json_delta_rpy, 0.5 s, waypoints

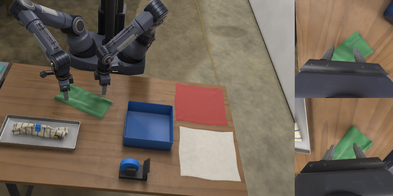R 462 -165 74, -3 2 -100, -94 -33 2, 60. L 397 13 74, -1 -3 -100, 95 33 -2, 60. Base. Camera 1541 139 1248, -68 7 -73, -3 99 12

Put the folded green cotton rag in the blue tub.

{"right": {"position": {"x": 16.3, "y": 36.2, "z": -11.4}, "rotation": {"roll": 0.8, "pitch": -1.1, "yaw": 24.6}, "grip": 0.59}, "left": {"position": {"x": -14.5, "y": -39.1, "z": -11.3}, "rotation": {"roll": -0.4, "pitch": -1.9, "yaw": 24.9}, "grip": 0.59}}
